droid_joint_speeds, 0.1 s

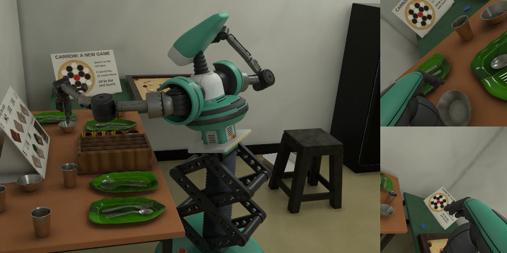R joints 136 116 -63 139 104 -72 20, 366 -335 355, 46 8 -88, 87 15 47, 96, tips 15 -12 123, 21 106 124, 4 106 125, -13 107 122, -28 104 102. L joints 97 40 -76 61 97 -62 -29, 707 217 78, 0 0 -100, -70 72 0, 96, tips 15 12 123, 24 -104 125, 6 -106 125, -10 -41 66, -21 -39 59. Torso joints 137. Base. Camera -770 1625 816, 46 -81 -36, -86 -50 4

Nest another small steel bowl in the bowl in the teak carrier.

[0.00, -0.01, 0.00, 0.00, 0.00, 0.00, 0.01, 0.00, 0.000, 0.000, 0.000, 0.000, 0.000, 0.000, 0.000, 0.000, 0.000, 0.000, 0.000, 0.000, 0.000, 0.000, 0.000, -0.18, 0.01, 0.05, -0.03, 0.02, 0.16, -0.22, 0.00, 0.000, 0.000, 0.000, 0.000, 0.000, 0.000, 0.000, 0.000, 0.000, 0.000, 0.000, 0.000, 0.000, 0.000, 0.000, 0.000, 0.000, 0.000, 0.00]
